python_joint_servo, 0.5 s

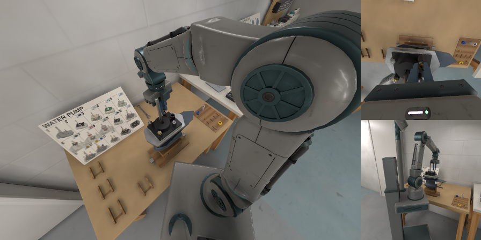R joints -38 8 11 108 -3 70 -11, 332 292 324, -5 -9 -99, 88 -48 0, 12. Torso joints 464. Base. Head 9 55. Camera -5 161 740, 57 9 -82, 15 -99 0
arm.servo_j([-0.667, 0.136, 0.184, 1.878, -0.052, 1.230, -0.196])
arm.gripper.move(0.012)
torso.move(0.464)
base.move(0.000, 0.000, 0.000)
head.move(0.153, 0.958)

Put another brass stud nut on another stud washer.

arm.servo_j([-0.668, 0.142, 0.184, 1.887, -0.053, 1.215, -0.194])
arm.gripper.move(0.010)
